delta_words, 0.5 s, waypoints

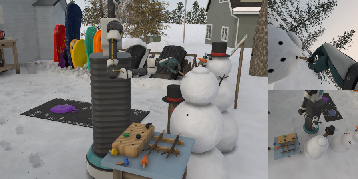R 302 366 1724, 49 57 -66, 59 -77 -23, 13, tips 17 27 124, 16 65 125, 6 45 62, -10 43 56, -22 42 51. Base. Camera 1451, 0 28 96, 100 0 0

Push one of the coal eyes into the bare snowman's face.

R right 10 down 10 tipaway 0 close 13t501517495i502483495m500499501r500500500l500500500 B500500500
